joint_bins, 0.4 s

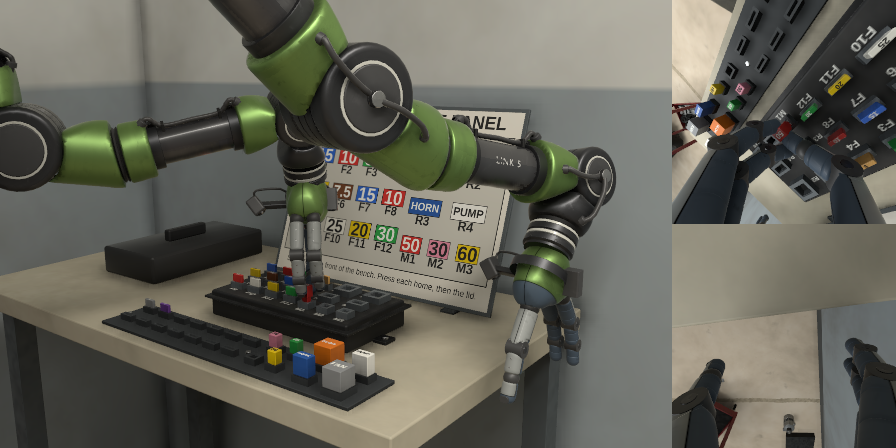R joints 18 37 40 -13 -116 -19, 569 -400 5, 0 0 -100, 100 0 0, 126, tips 0 -75 146, 12 74 147, -12 74 147. L joints -36 20 81 -18 -91 -109, 497 -93 71, -23 -24 -94, 77 54 -33, 0, tips 0 7 143, 12 -12 147, -12 5 140. Torso joints 753. Base. Camera -225 -773 376, 73 64 -22, 66 -75 -1

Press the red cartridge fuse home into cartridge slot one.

128 129 126 128 129 128 255 128 128 128 128 128 128 128 128 128 128 128 125 128 131 129 0 128 129 129 128 129 127 128 128 128 128 128 128 128
